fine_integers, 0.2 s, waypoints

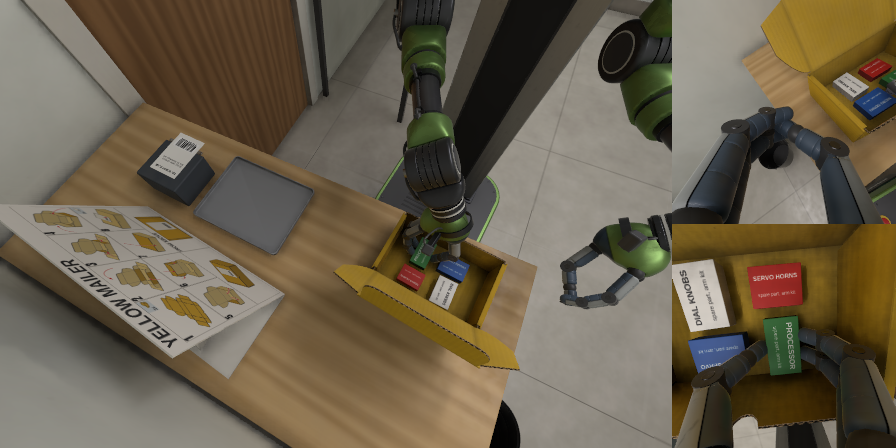R 496 42 22, 21 -5 -98, 0 -100 5, 31, tips 0 -25 145, 12 23 146, -12 23 146. L 493 279 134, 80 -22 -56, -47 -81 -35, 0, tips 0 -3 141, 12 1 144, -12 1 144. Base. Camera 768 25 670, -32 -25 -91, -53 84 -5
49583,4179,2246,30709,109,3208,3148,0,-2530,14534,1151,2329,14647,-1152,2328,14647,49261,27906,13386,-25415,9341,-14329,0,0,-260,14075,1152,122,14376,-1151,121,14370,0,0,0

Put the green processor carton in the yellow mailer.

49584,4184,2245,30707,111,3207,4010,0,-2910,14553,1152,2738,14660,-1152,2737,14660,49214,27884,13404,-25302,9485,-14397,33,0,-2121,12768,1152,1766,13377,-1151,1758,13380,-16,58,4
